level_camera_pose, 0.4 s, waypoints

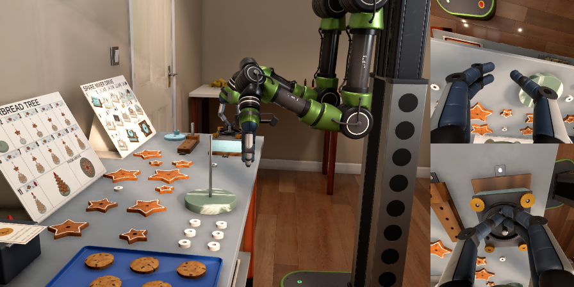R 63 355 1707, 0 100 0, 99 0 -16, 0, tips 0 -7 145, 12 8 147, -12 9 147. L 100 360 1227, 0 100 0, -6 0 -100, 27, tips 0 22 146, 12 -21 146, -12 -21 146. Base. Camera 1302, 0 25 97, 100 -1 0
R516589677500600500599500484000t500500500i500500500m500500500 L525590557500600500494500400027t500500500i500500500m500500500 B500500500

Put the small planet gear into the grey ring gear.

R516589677500600500599500484001t500505498i500497499m500496498
